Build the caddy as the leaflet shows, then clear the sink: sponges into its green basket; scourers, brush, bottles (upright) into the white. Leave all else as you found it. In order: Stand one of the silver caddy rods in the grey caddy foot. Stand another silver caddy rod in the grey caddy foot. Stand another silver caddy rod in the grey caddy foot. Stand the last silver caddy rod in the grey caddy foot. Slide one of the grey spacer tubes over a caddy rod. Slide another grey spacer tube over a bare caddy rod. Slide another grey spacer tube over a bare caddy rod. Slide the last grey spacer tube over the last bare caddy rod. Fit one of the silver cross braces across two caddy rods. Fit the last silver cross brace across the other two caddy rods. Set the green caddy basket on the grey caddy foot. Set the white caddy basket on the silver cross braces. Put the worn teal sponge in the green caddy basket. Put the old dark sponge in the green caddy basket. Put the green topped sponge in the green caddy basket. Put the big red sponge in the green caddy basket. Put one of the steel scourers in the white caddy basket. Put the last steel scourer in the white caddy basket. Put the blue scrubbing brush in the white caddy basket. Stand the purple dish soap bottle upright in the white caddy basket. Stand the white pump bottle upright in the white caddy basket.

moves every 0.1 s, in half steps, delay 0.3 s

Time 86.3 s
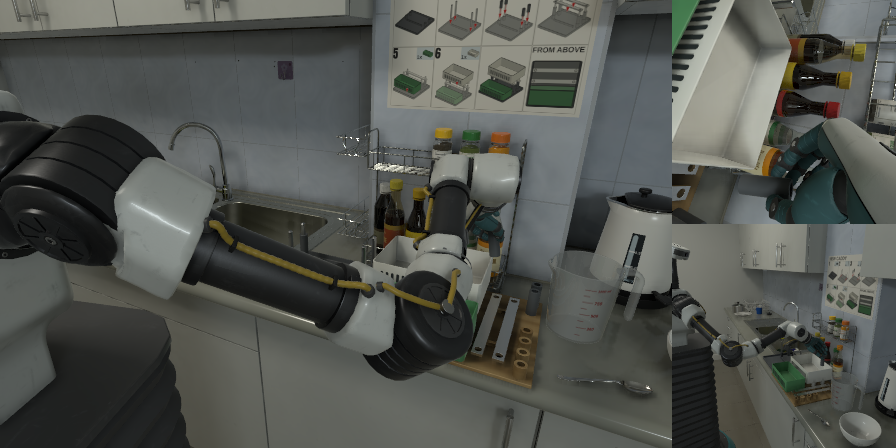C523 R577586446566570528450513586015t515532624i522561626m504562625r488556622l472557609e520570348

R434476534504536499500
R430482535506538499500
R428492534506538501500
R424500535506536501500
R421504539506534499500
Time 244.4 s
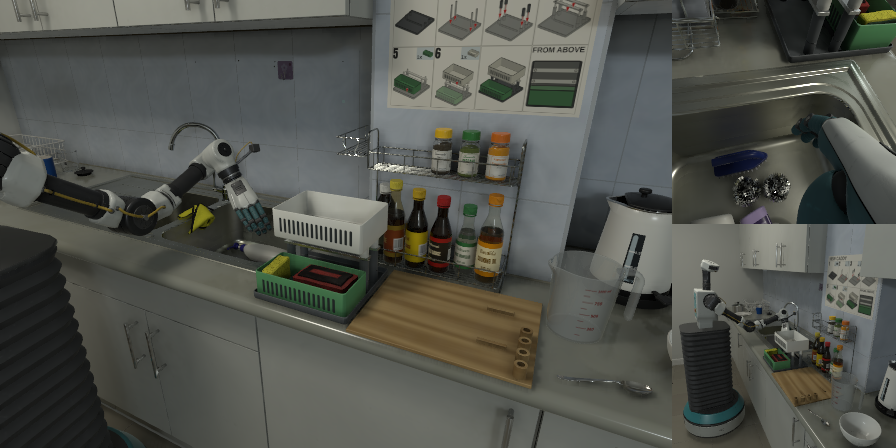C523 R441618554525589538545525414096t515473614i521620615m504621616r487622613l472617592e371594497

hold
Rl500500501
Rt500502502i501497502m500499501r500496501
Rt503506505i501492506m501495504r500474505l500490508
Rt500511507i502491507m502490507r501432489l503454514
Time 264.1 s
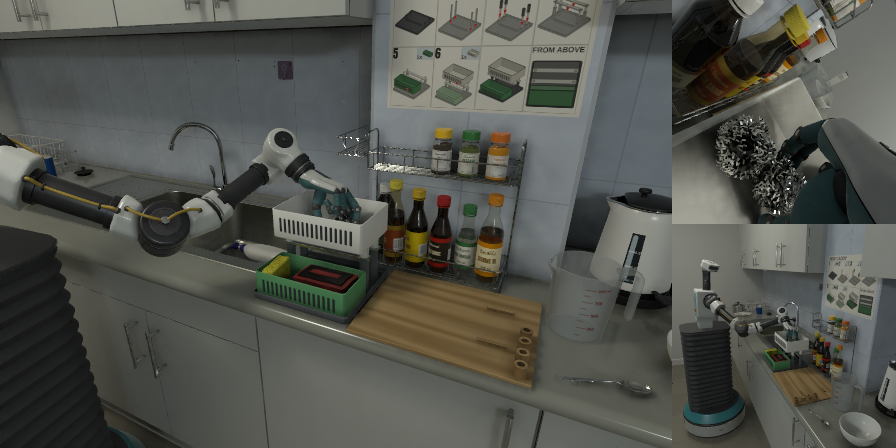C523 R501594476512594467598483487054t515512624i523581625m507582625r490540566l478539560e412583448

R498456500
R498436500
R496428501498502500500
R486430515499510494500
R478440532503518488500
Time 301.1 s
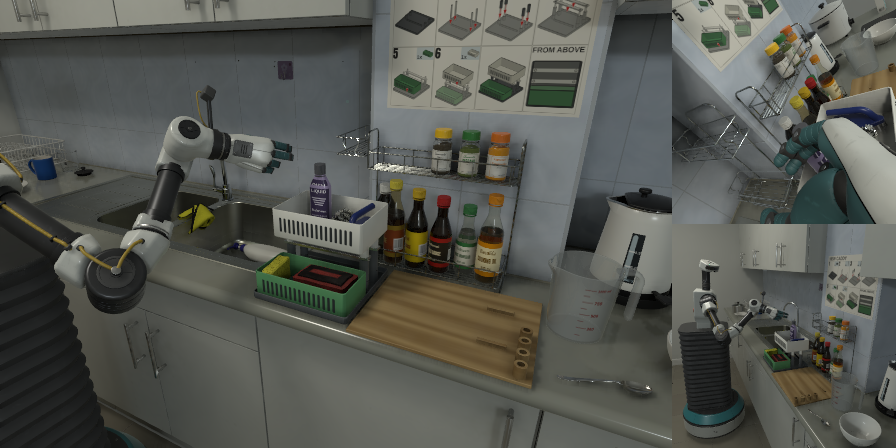C523 R463558502532538587593505463041t515518624i524575625m506575626r490540566l478539559e403593414

R466602531462458511500
R475606527465456510500
R480608522469458509500
R488606518473458510500
R492604515475460508500
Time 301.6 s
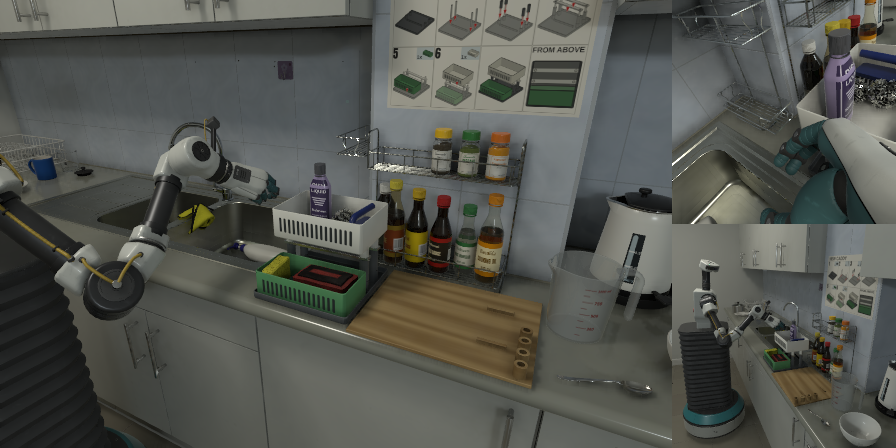C523 R450587510498570571600507496041t515518624i524574625m506575626r490540566l478539559e396602420

R496582507482470506500
R500556502489480503500
R500526500496488501500
hold
hold
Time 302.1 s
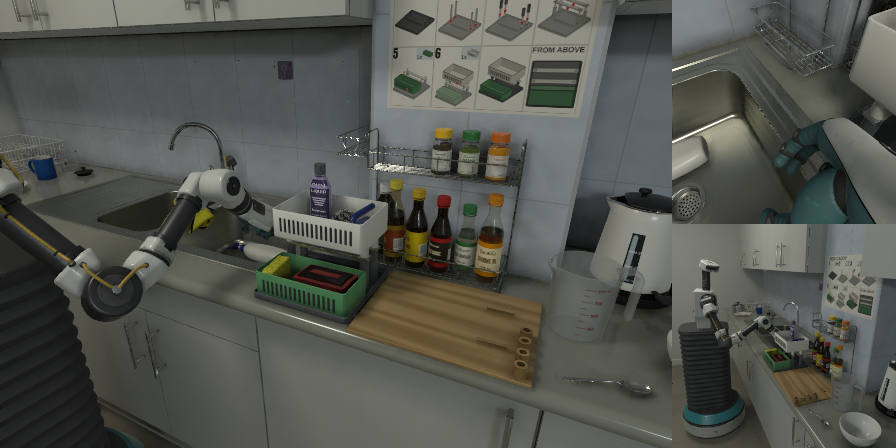C523 R447614513471582549595517527041t515518624i524575625m506575626r490540566l478539559e392606424

hold
hold
B500497506
B499493517
B498487530
B497481543
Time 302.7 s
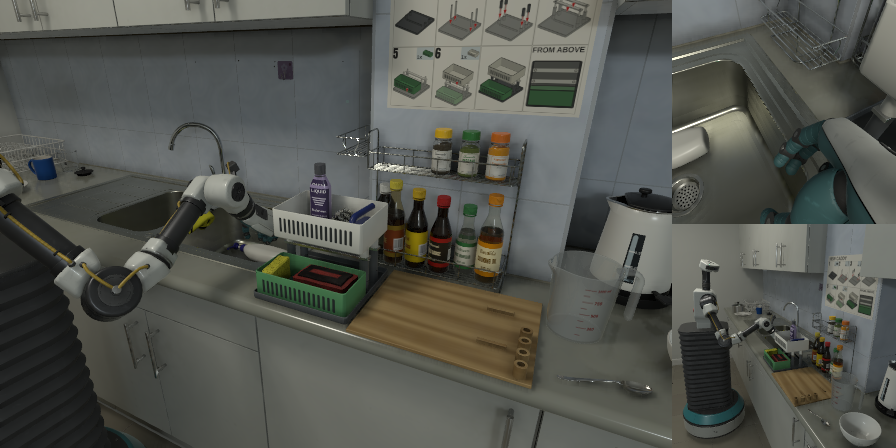C523 R447616513469583547594518530041t515518624i524575625m506575626r490540566l478539559e392606424

B497476553
B496473561
B496470569
B497469573
B497467576
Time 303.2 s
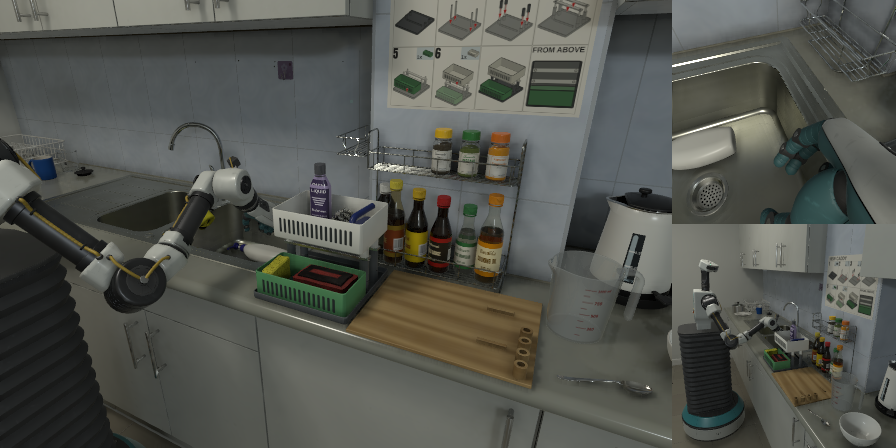C523 R443616529463582542588518543041t515518624i524575625m506575626r490540566l478539559e401606431

B496468574
B496469572
B497471565
B497475557
B497479548
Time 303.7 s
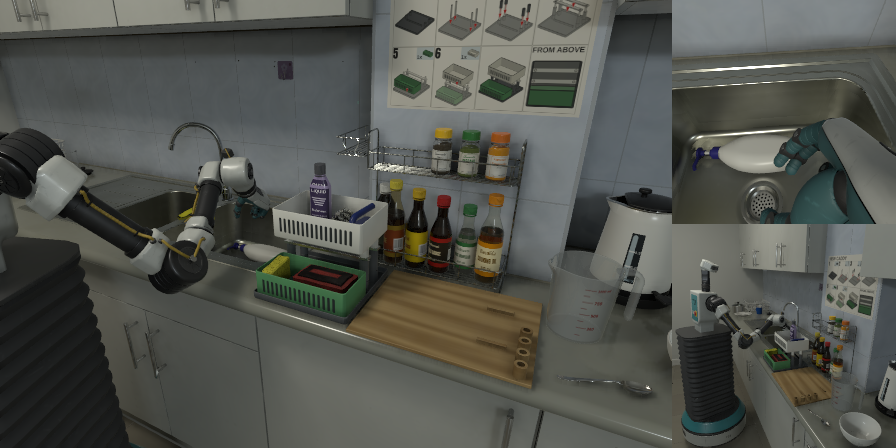C523 R429616556452582530573518566041t515518624i524575625m506575626r490540566l478539559e415606451

B498484537
R497496497 B499490524
B499495512
hold
hold
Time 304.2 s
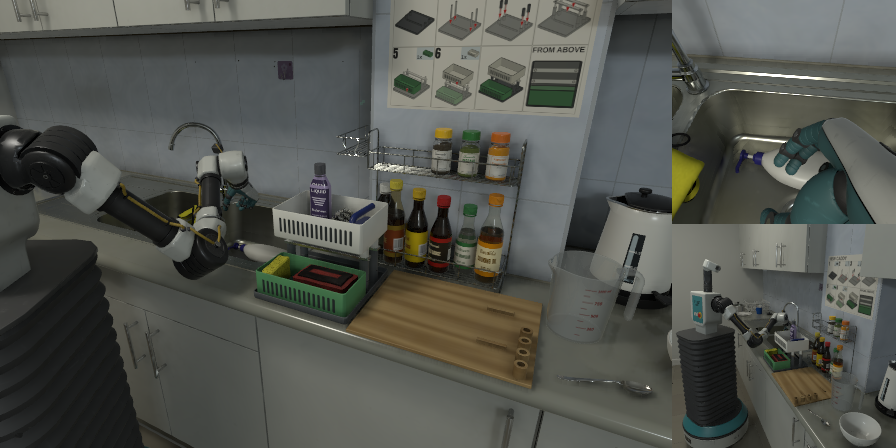C523 R416616572448582521560518578041t515518624i524575625m506575626r490540566l478539559e421607467

hold
hold
hold
Rt500496501i500507500m500502500r500500501
Rt500480501i500524497m500515499r499501510l500500502
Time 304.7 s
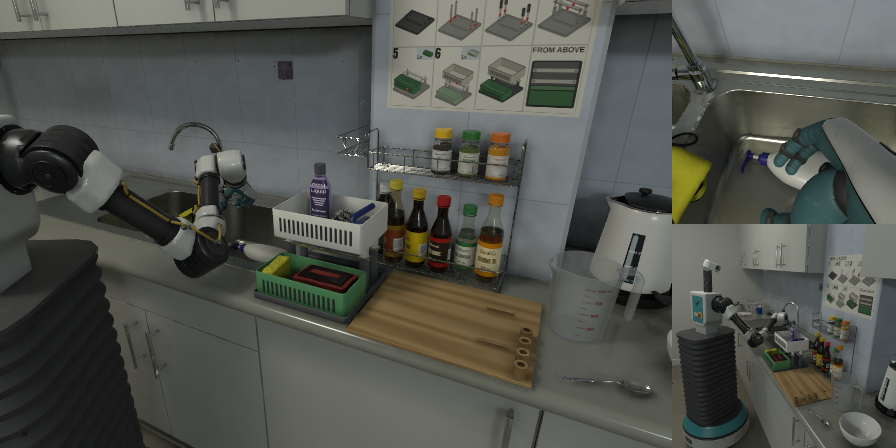C523 R415616572447583521559518579041t515518624i524575625m506575626r490540566l478539559e422607469

Rt500462495i499540491m499530496r498516536l500503524
Rt499456486i497544484m498546487r495556547l496531544
Rt499466483m498541483r498583529l490572532
Rt498481486i498517489r500573503l490578503
Rt501492493l492555481
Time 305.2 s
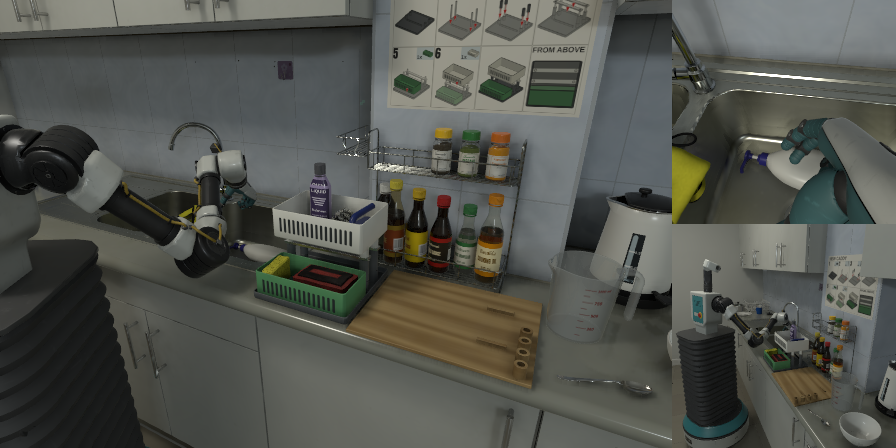C523 R415616572447583521559518579095t514491624i523605621m506596624r489545591l479539574e422607469

Rt502497496r501515492l501519486
Rt502502501i500497503m500497503r500499502l503501499
R506508508497500495500t501510508i500488510m500488510r500490509l504491508
R517526523495500488500t500511509i500488510m500488510l502491509
R525544535488500481500t500510508i500487509m500488509r500488509l501492508
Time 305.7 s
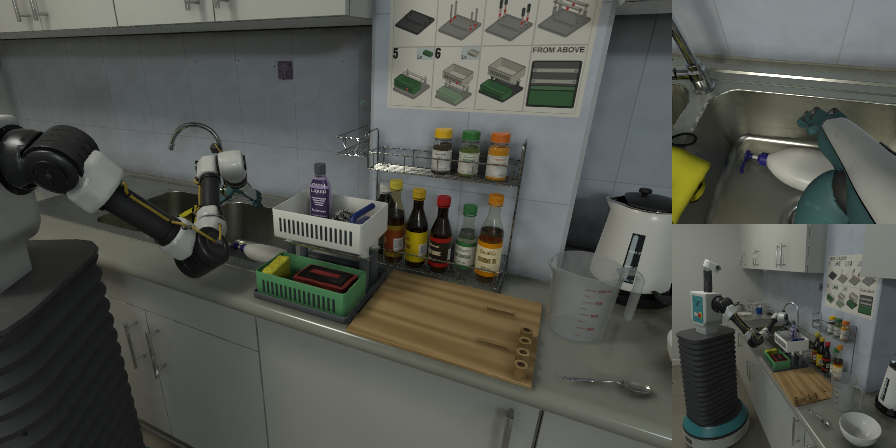C523 R415616573447582521559518579096t515464607i521630607m504630608r488629605l469622587e422607469

R527554543486500474500t500507504i500491506m500489507l501497503
R522558544485498470500t500505503m500494504r500494503l500496503
R517558541484498465500t500504502i500495503m500495503r500496502l500497502
R515554539485496461500t500505503l500497502
R514552534487494462500t500504502i500494502m500496501
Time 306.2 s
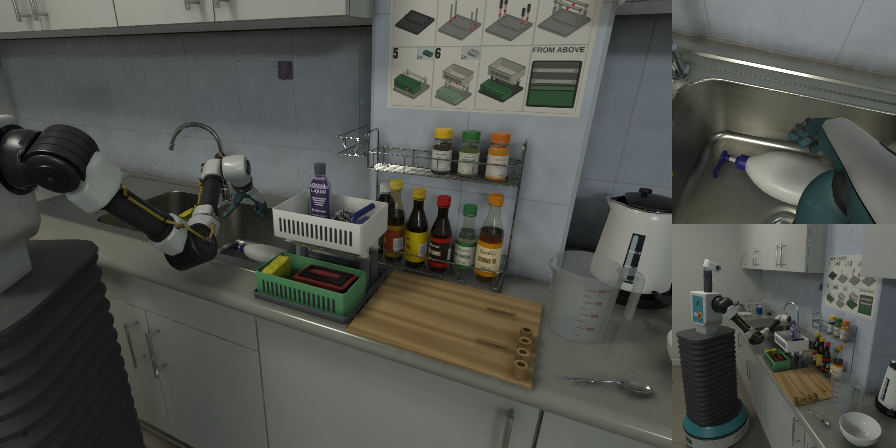C523 R421627581460591512561516578096t515478617i521613620m504613622r488614618l472611598e412608478

R513550530490492465500t500496497i500499500m500499500
R512550528489490469500t500502501
R509550523489486471500t500502501
R504552517490484475500t502504502
R502550511494488484500t500501501
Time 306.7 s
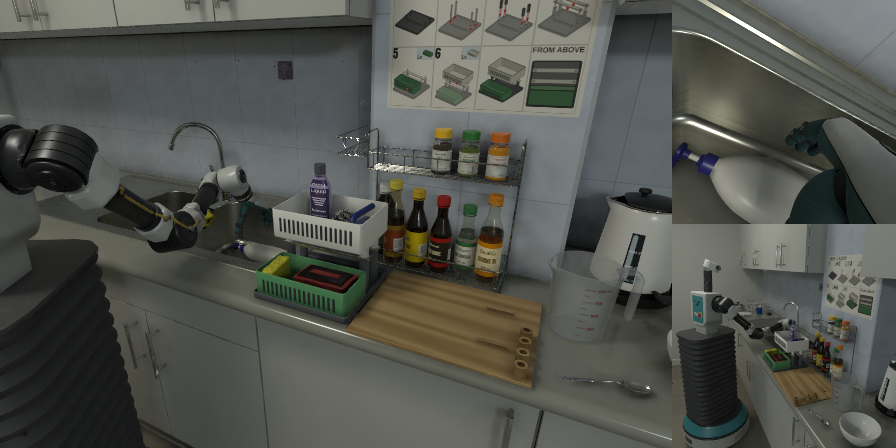C523 R427643590490600498560507580096t515481619i521608623m504609624r488611619l472608600e397604493

R499544504498494491500
R499526498t499500500
R499508498
hold
hold
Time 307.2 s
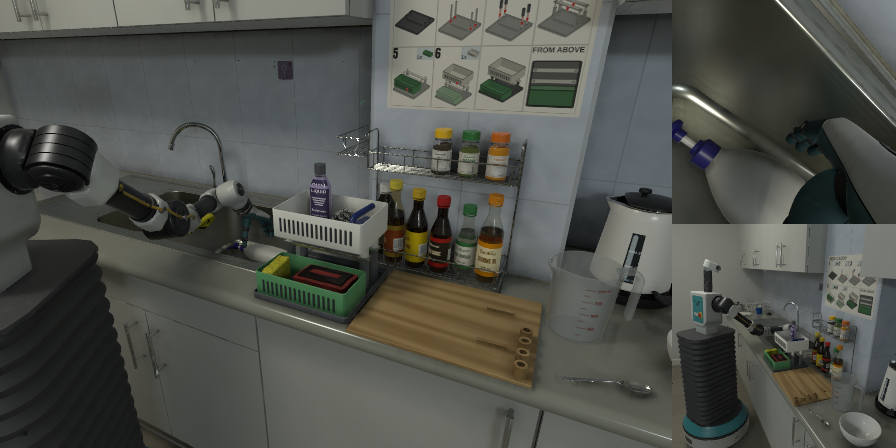C523 R429657593506599491553505585096t515484621i521609622m504609623r488611619l472608600e391599500

R497504495501504506500
R497514495499506514500
R497526495497506514500
R497534495498504510500
R497536495
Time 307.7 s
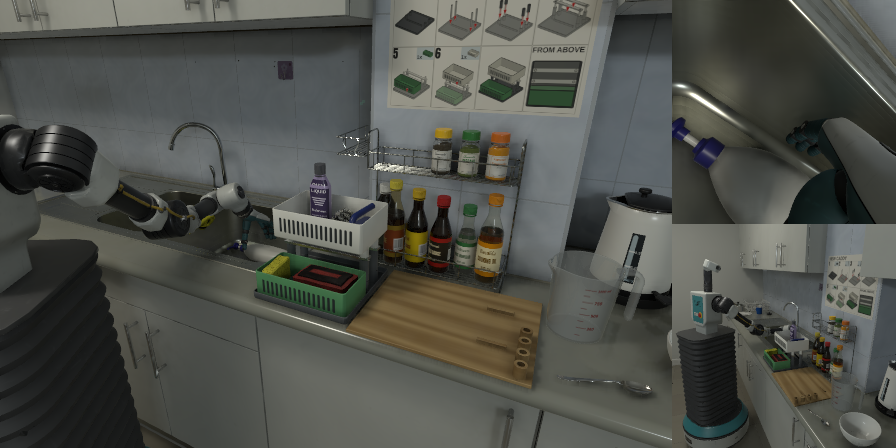C523 R428659593503600491554506584096t515484621i521609622m504609623r488611619l472608600e391599500

R499530498
R498516500
R497502497
hold
hold
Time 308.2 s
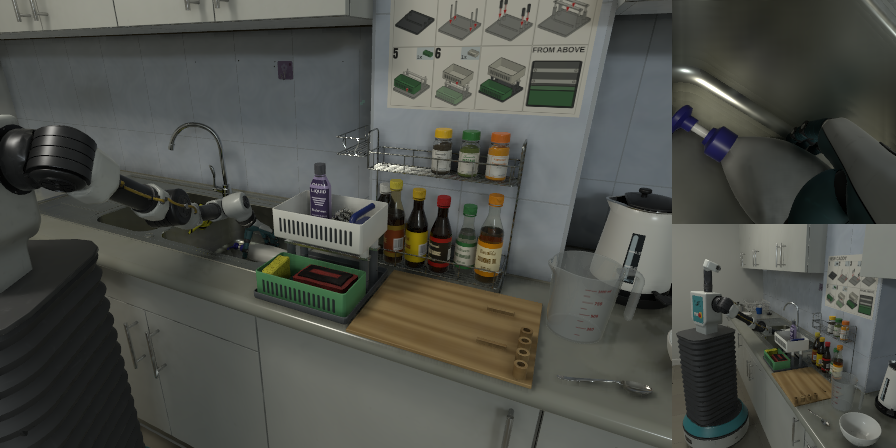C523 R428668593496599489555511583096t515484621i521609622m504609623r488611619l472608600e391593505

hold
hold
Rt500511503i500491503m500489502r500489502l500491506
hold
Rt500510503i500492503m500490502l500491505
Ri500491501m500501500r500507499l501490504
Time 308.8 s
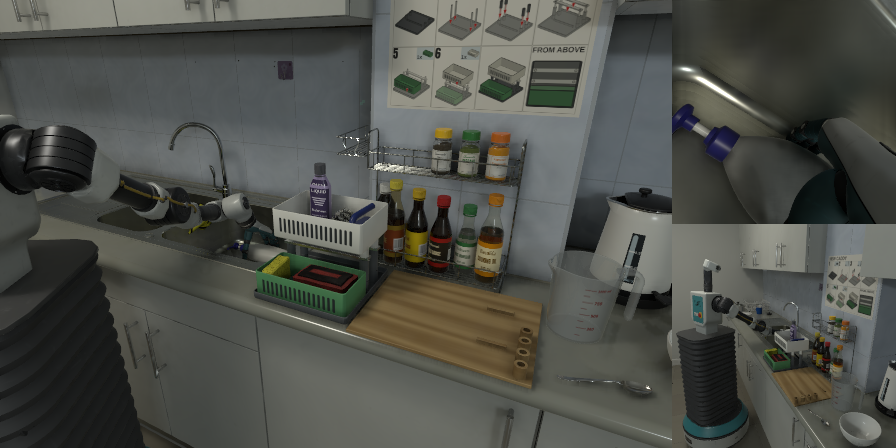C523 R428668593497599489555511583096t515484621i521609622m504609623r488611619l472608600e390592506

Rl500495502
Rt500495499l500500501
Rt499491497i500495500
Rt499509502i500496501m500497501r500499500l500501500
Rt500529503i500488501m500492501r500497501
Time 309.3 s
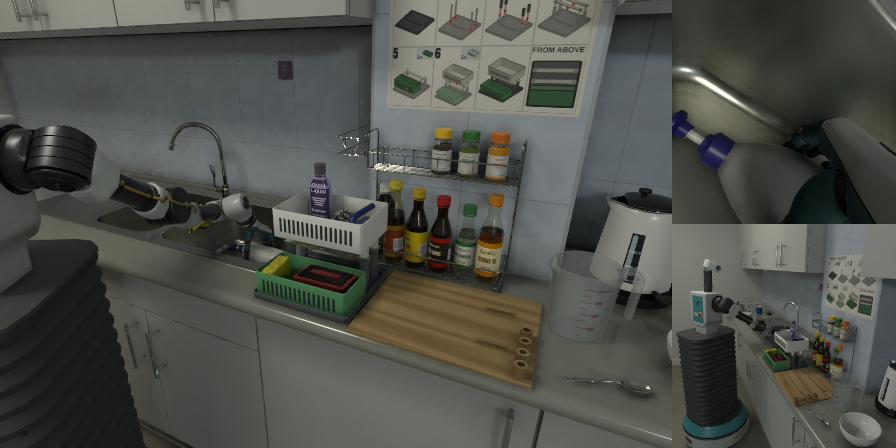C523 R428668593497599490555511583089t516494624i521594625m504602625r488610620l472593608e390592506

Rt502546500i500481500m500488500r500495502
Rt502545497i499477499m500489500r500495501
Rt502543496i499474499m500490500r500496501
Rt501541496i499473499r500493502l500498501
Rr500493502
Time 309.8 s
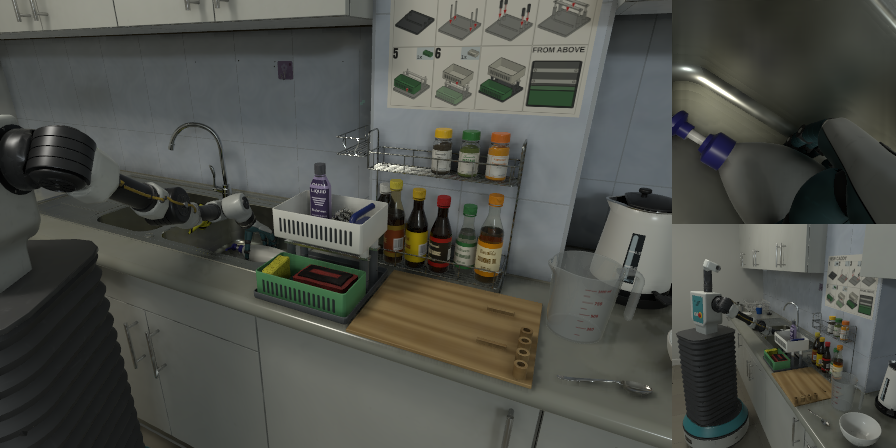C523 R428668593497599489555511583081t516499625i521593625m504597626r488607621l472595607e390592506

Rl501497501
Rl501496502
hold
R499488498
R499472496t500542497r500498500l500495502
R499452498
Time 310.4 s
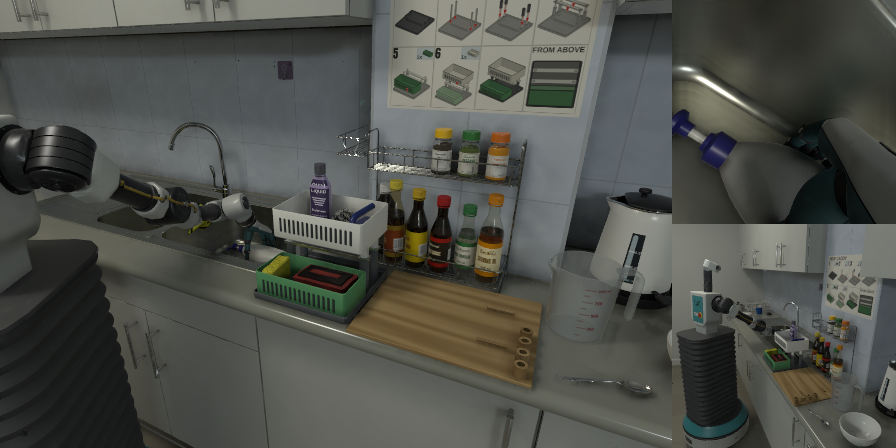C523 R428668593497599489555511583081t516499625i521593625m504596626r488600623l472595607e390592506

R499436498
R493418496503510495500t499542496m500489499r500497500l501501500
R486406488506524485500
R481396485511536480500
R482386481519546480500i500472498r500496500
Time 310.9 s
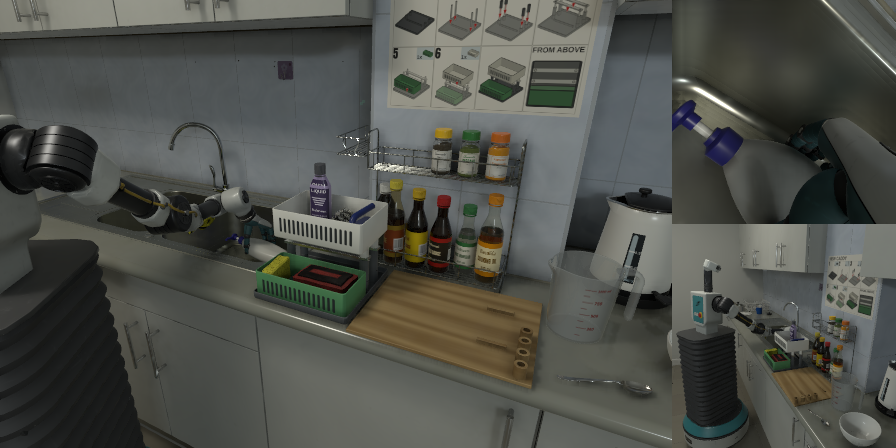C523 R428661593496599490555511583081t516499625i521593625m504597626r488600622l472591609e391597502

R482374479527552484500
R479370476533550490500
R473370477539544493500i499473499r500495501
R469378476542540496500
R468396478540532497500
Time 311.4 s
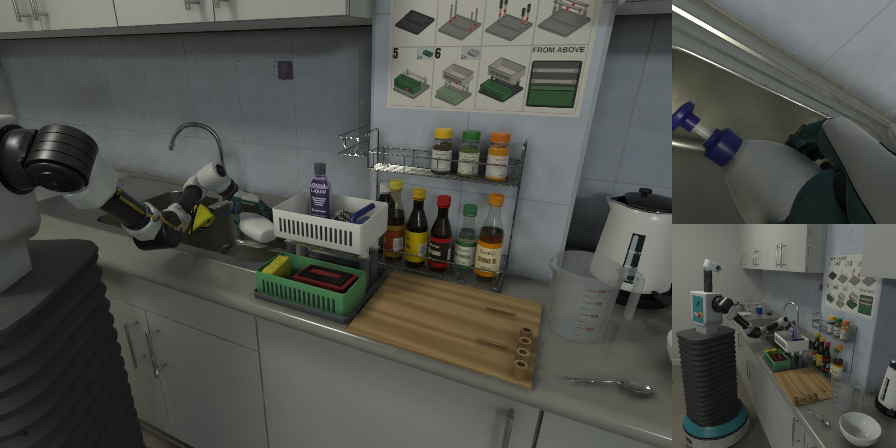C523 R425634589509600503580491559081t515499625i521592625m505597626r488600622l473592608e385605495

R474422481532522497500
R484450488519512498500
R493474496
R496490499l499502499
R496494499500500500500
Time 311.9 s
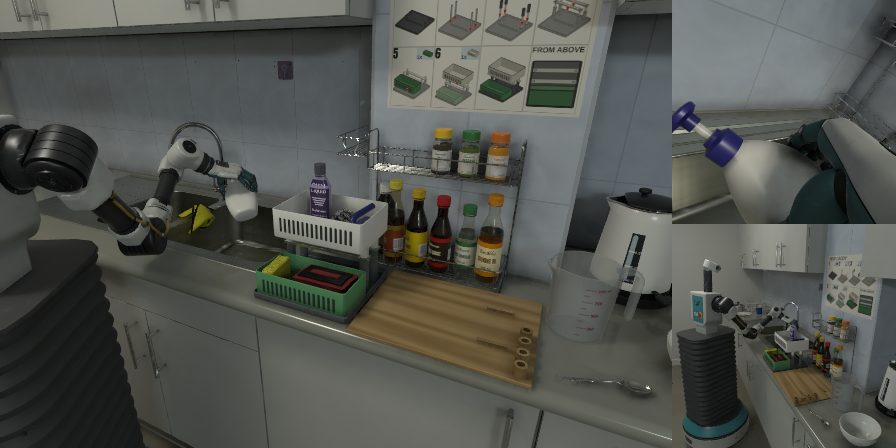C523 R418606585518593533593473523081t515499625i521592625m504596626r488600622l473592608e377608493

R497494497
hold
R499494498498500500500 B499498496
B497493483
B494486466
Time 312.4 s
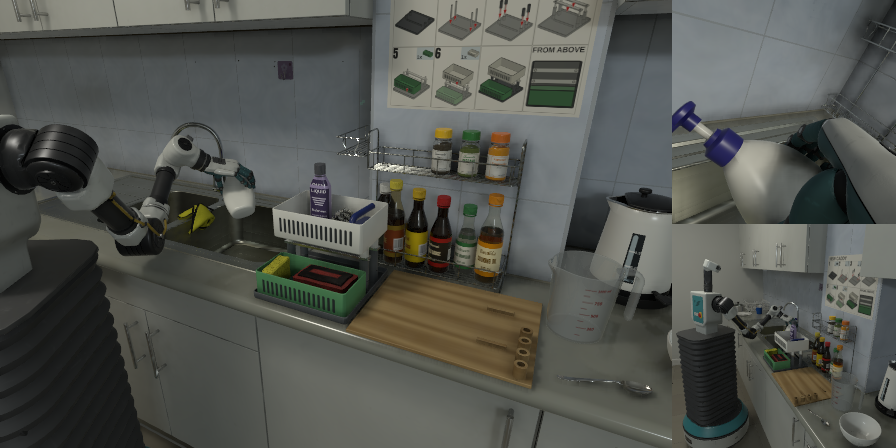C523 R417604585519591536594473520081t515499625i521592625m504596626r488600622l472591608e376608493

B491480450
B489476440
B488474437
B488475439
B490480449
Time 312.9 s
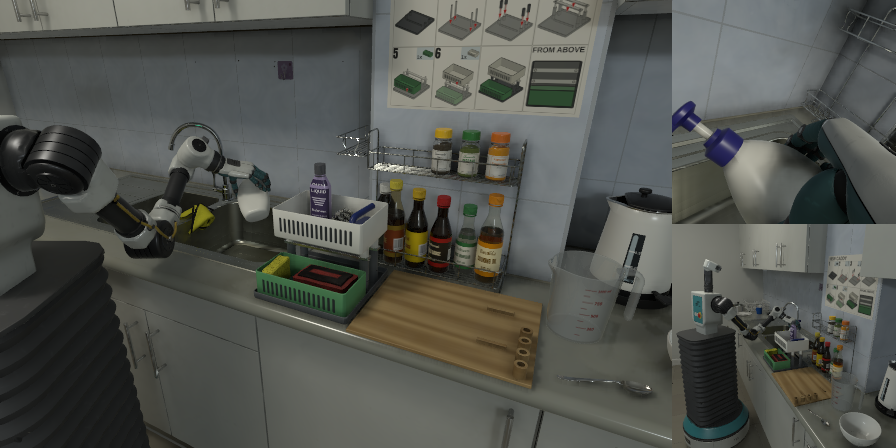C523 R436604574522592534595472512081t515499625i521592625m504596626r488600622l472591609e387607487

Rt499541497i500473499l499503499 B493485462
B496492480
hold
Rm500490500l500499500
hold
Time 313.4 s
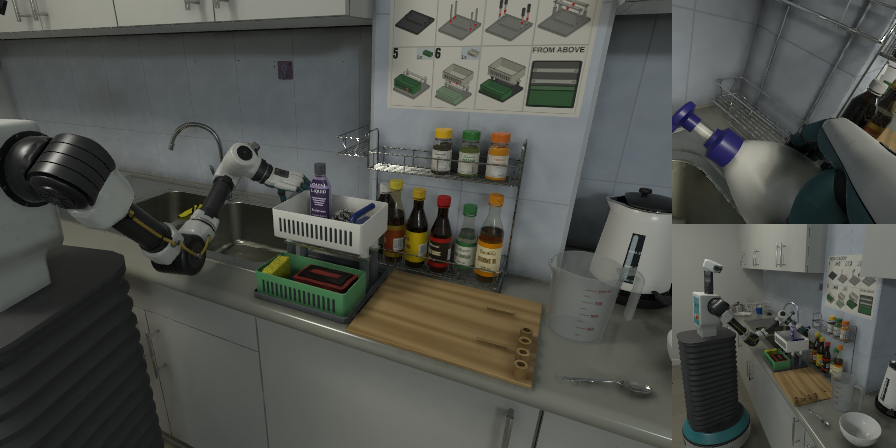C523 R476604543528592529596473492081t515499625i521592625m504596626r488600622l472591608e409607469

hold
Rt501542497l500503499
hold
hold
Rt502542497i500474499l500499500
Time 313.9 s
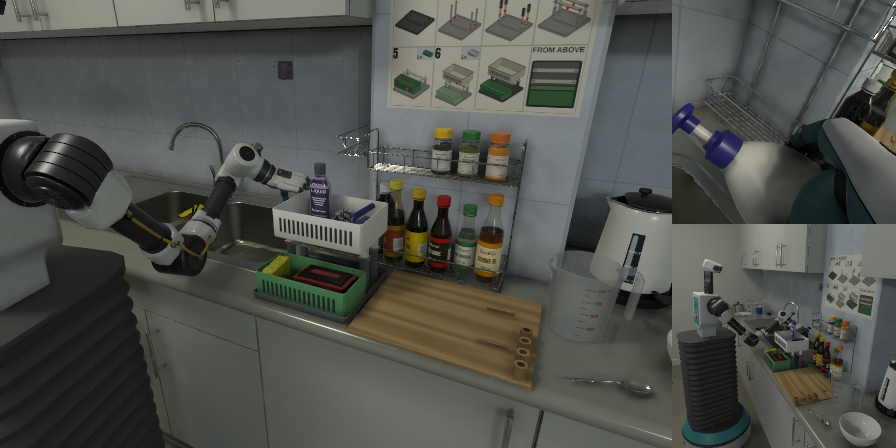C523 R477604542529592528596473491081t514498625i521592625m504596626r488599622l472590609e410607468

hold
Rl501500500
R496488499502500499500
R488466505509502496500
R479440511518504494500l500499500
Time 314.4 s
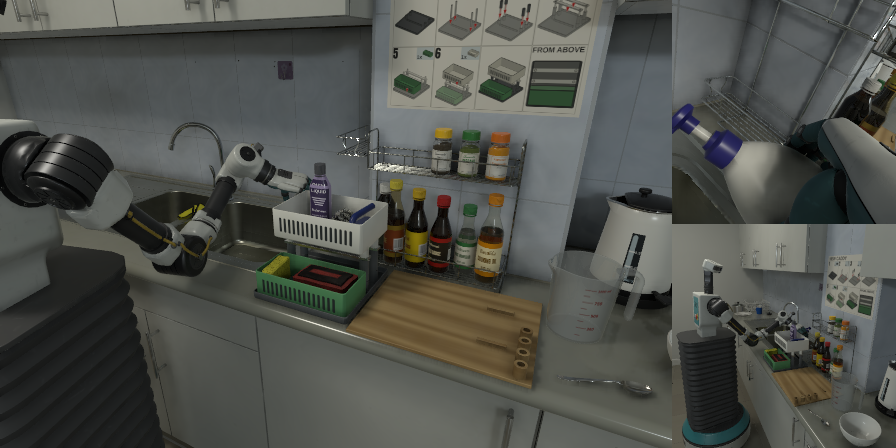C523 R477604542529592528596473491081t514498625i521592625m504596626r488599622l472592608e410607468

R470410513529508491500l499498501
R465390508538510489500l499500500
R462378495544514488500
R466380478546516488500t502541497l500499500
R471386456547518491500l500501499
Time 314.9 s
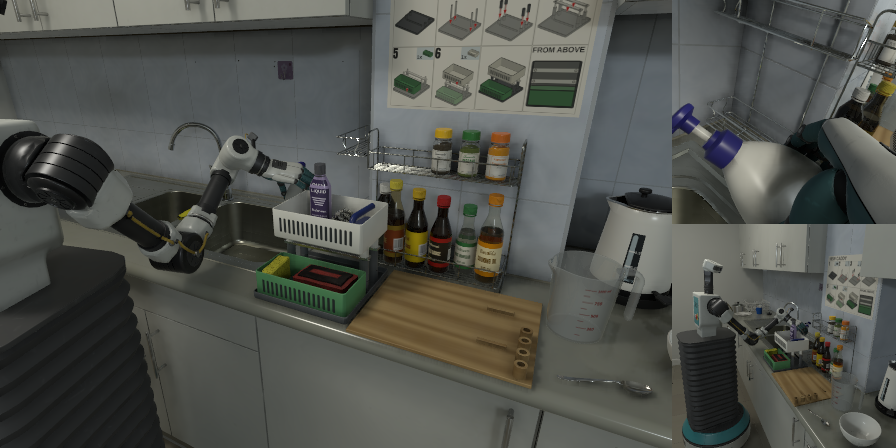C523 R474593545534586539594470484081t514498625i521592625m504596626r488599622l473592608e406606470

R478396439547522493500
R485408418545526494500
R493426402542528496500
R502446389540530497500
R512462382537532499500
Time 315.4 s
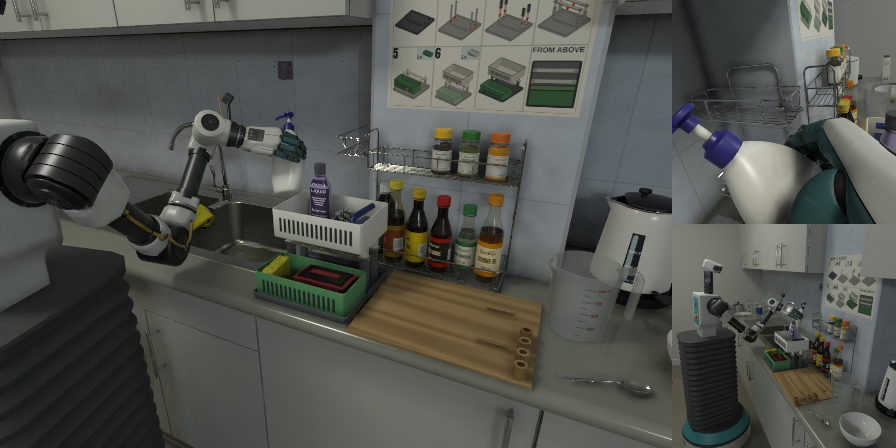C523 R467562538549559564587474457081t514498625i521592625m504596626r488599622l473591609e398603474

R518478381532530497500
R523486380528530496500t503542497l499503499
R526492383522530493500
R531492388519528490500
R532492403513526489500
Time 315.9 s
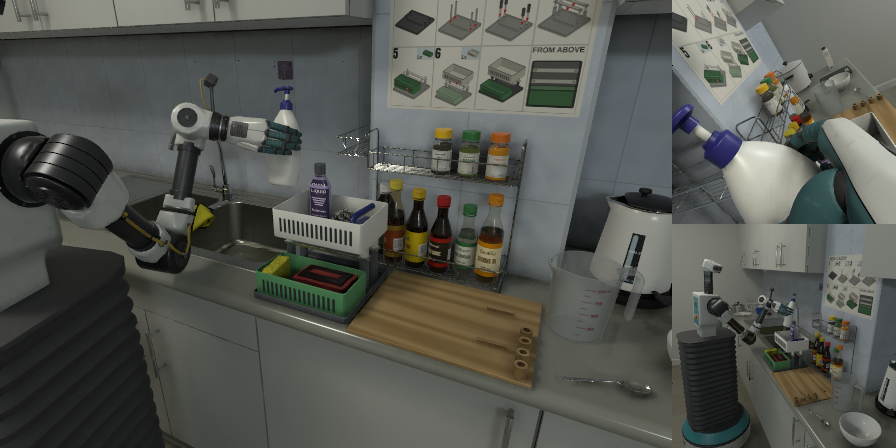C523 R469549509568533565571493429081t514498625i521592625m504596626r488599622l473591609e401608469

R529494423509522488500t503541497l499499500
R517508455504514491500
R507520481
R499514496t504541497r500495501l500502499
R496502499
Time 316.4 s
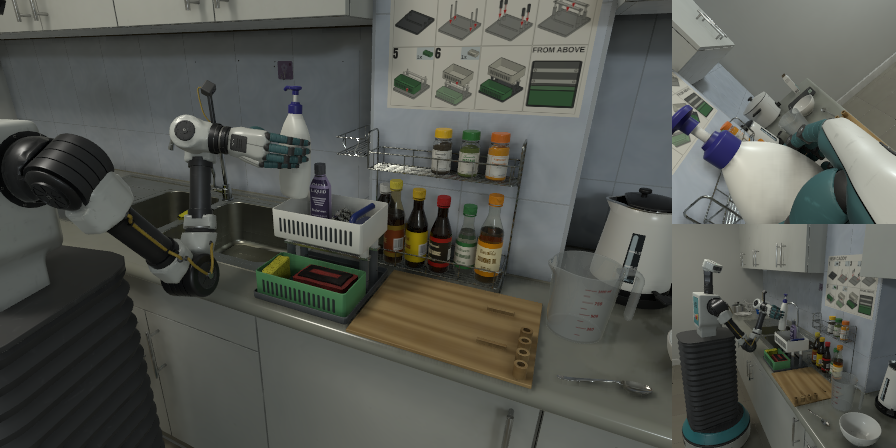C523 R478547482584517551552501415081t514498625i521592625m504596626r488600622l472592608e421614453

hold
hold
R504498501503496495500
R509502504507494489500
R508518502
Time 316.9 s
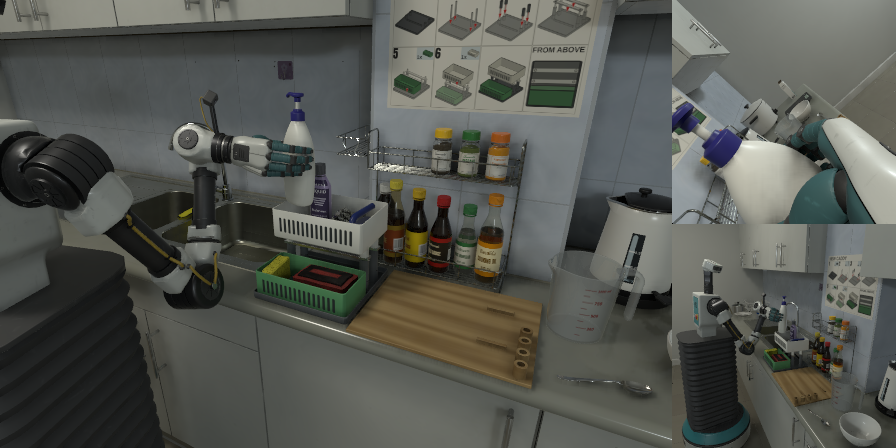C523 R480550479586515549550500413081t516498625i521592625m504596626r488599622l472591609e424616446

R500534500
R496546499
R496550499
R496550499
R496546499
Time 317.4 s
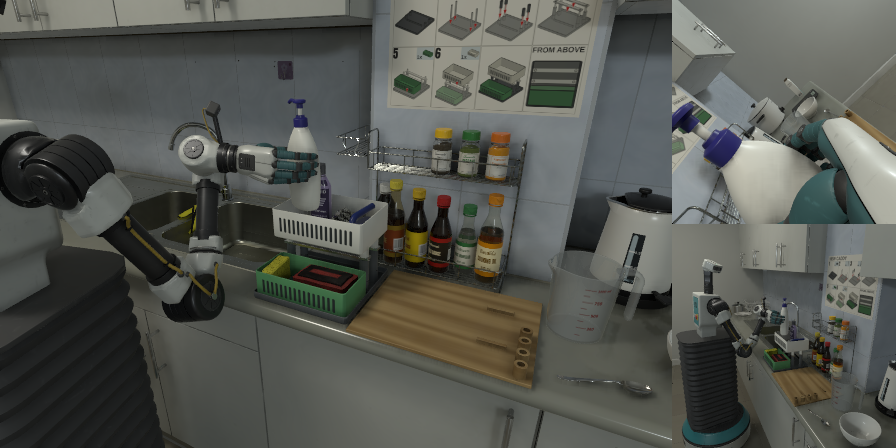C523 R482555480585510552552500415081t516498625i521592625m504596626r488599622l472591609e425618437

R496536499t501541497i499473499
R496522499
R496508499
hold
hold
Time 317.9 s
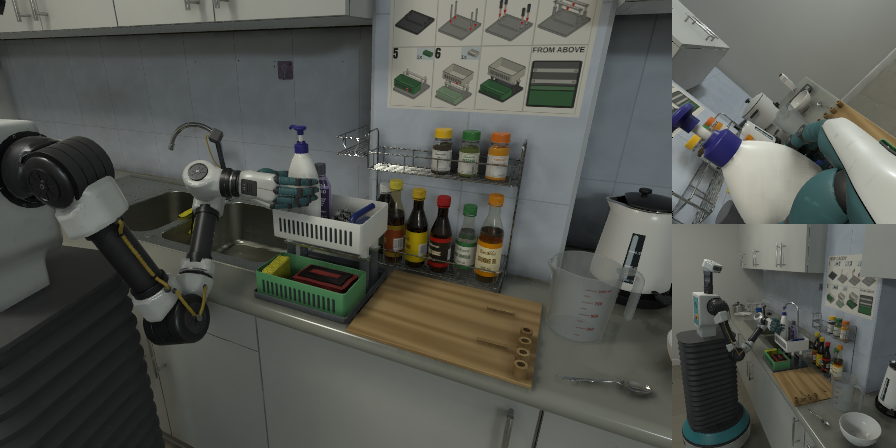C523 R482568480585510552552500415081t515498625i521592625m504596626r488599622l472591609e421622425

hold
R498496500
hold
hold
hold
Rt500525501i500484501m500494500r500497500l499501500
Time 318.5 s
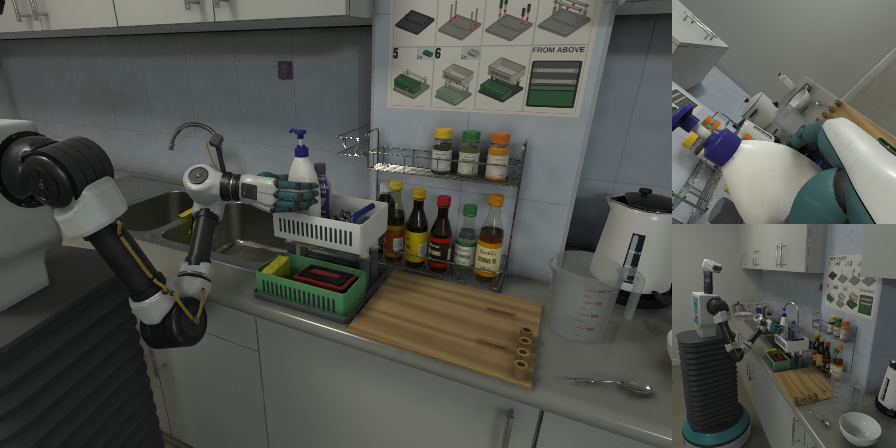C523 R482570480585510552552500415081t516498625i521592626m504596626r488599622l472591608e420623424

Rt500504500i500497500m500499500r500499500l500501500
Rt500498500i500502500m500502500r500502500l500502499
Rt500497500i500504500m500504500r500504500l500503499
Rt500493499i500509500m500508500r500509499l500509496
Rt500489496i500515497m500511498r500509497l500513494
Rt500493497i500510497m500508498r500505499
Rl500505497
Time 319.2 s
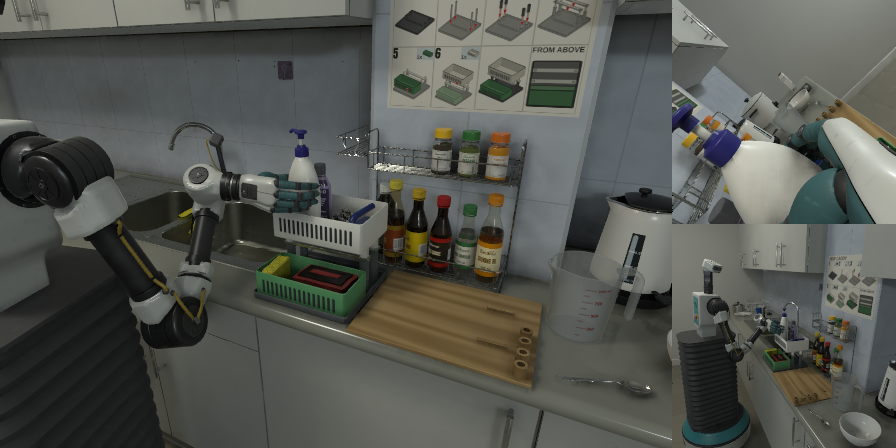C523 R482570480585510552552500415087t516495625i521595625m504598626r488601622l472593608e420623424

R498490501t499499500l500504498
R498470500
R496450499
R496440499
R494432499
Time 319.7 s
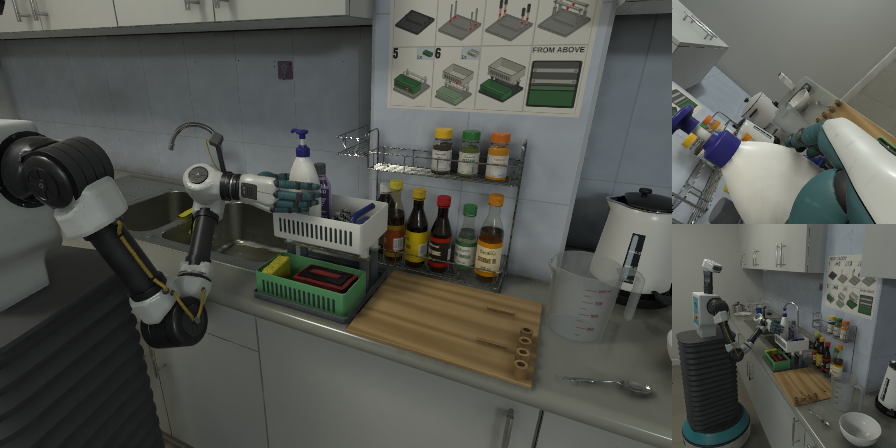C523 R481569480585510552552500415096t515486622i521604625m504608624r488609621l472604602e421622424

R486418497
R479408493502500500500
R472402487504500501500
R469404484504500501500
R465406481504500501500
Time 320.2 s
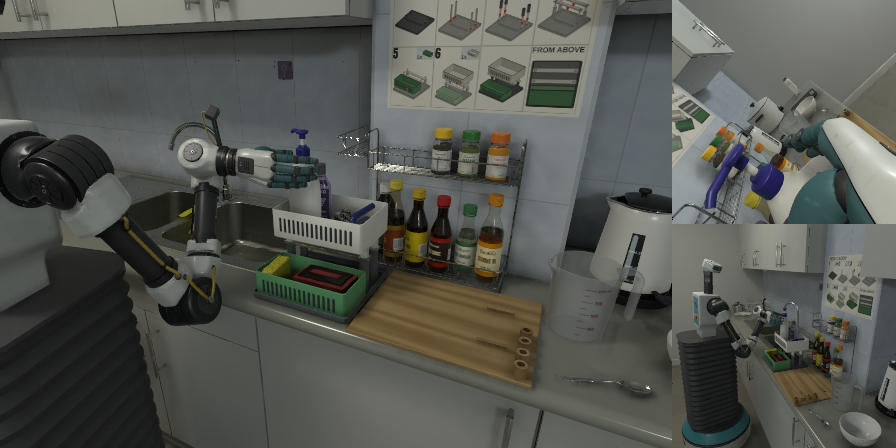C523 R481553480585510552552500415096t515486622i521604625m504608624r488609621l472607601e425618439

R464408479504498501500
R462410479504498501500
R460408478
R459408476499500498500
R461414474497500495500
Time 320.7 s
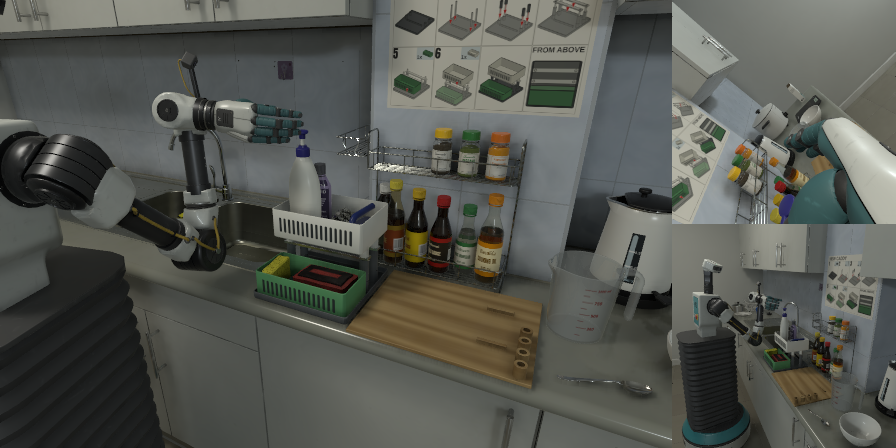C523 R473528476584510553553504415096t515486622i521604625m504608624r488609621l472607601e421602469

R470430478495500495500
R479452485495502495500
R490476491
hold
hold
